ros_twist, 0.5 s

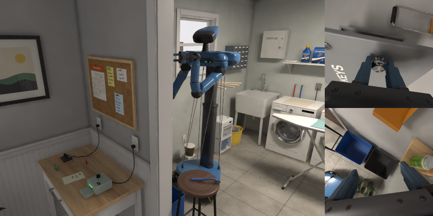R 671 -218 1146, 37 6 -93, 64 -74 21, 94. L 634 107 1644, 91 -42 0, 0 0 -100, 33. Camera 1899 1364 1770, -65 -70 -30, -73 68 0

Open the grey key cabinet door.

right_twist: {linear: {x: 0.000, y: 0.000, z: 0.000}, angular: {x: 0.00, y: 0.00, z: 0.00}}
right_gripper: {position: 0.094}
left_twist: {linear: {x: -0.071, y: 0.149, z: 0.000}, angular: {x: 0.01, y: 0.00, z: -0.66}}
left_gripper: {position: 0.000}
